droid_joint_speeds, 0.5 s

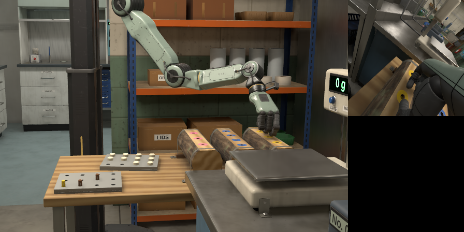R joints 32 36 66 -26 -76 46, 646 -436 919, 0 0 -100, 22 -98 0, 17, tips 22 31 129, 23 81 130, 8 53 84, -14 49 75. Torso joints 705. Base. Camera 294 -2102 1302, 0 98 -18, 100 0 1

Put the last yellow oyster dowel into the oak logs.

[0.21, -0.18, 0.53, 0.08, -0.26, -0.26, 0.87, 0.000, 0.003, 0.000, 0.002, -0.005, 0.000, 0.000, -0.002, 0.007, 0.000, -0.001, 0.006, 0.000, 0.000, 0.000, 0.000]
